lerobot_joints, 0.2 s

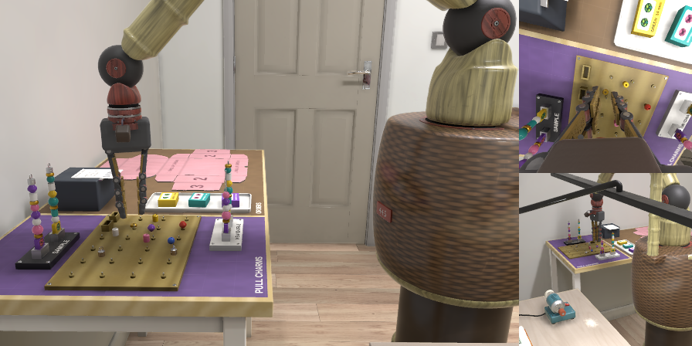R joints 9 43 29 65 0 43 79, 717 -108 48, -1 0 -100, -100 -4 1, 23. Torso joints 269. Base. Camera 661 808 368, -22 -94 -27, -97 22 1
{"j1.pos": 9.0, "j2.pos": 43.0, "j3.pos": 29.3, "j4.pos": 64.6, "j5.pos": 0.0, "j6.pos": 43.2, "j7.pos": 78.8, "grip.pos": 17, "t1.pos": 269.1, "forward.pos": 0.0, "left.pos": 0.0, "turn_left.pos": 0.0}

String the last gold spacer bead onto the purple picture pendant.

{"j1.pos": 9.0, "j2.pos": 43.1, "j3.pos": 29.6, "j4.pos": 64.8, "j5.pos": 0.0, "j6.pos": 42.4, "j7.pos": 78.6, "grip.pos": 17, "t1.pos": 269.1, "forward.pos": 0.2, "left.pos": 0.1, "turn_left.pos": 0.0}
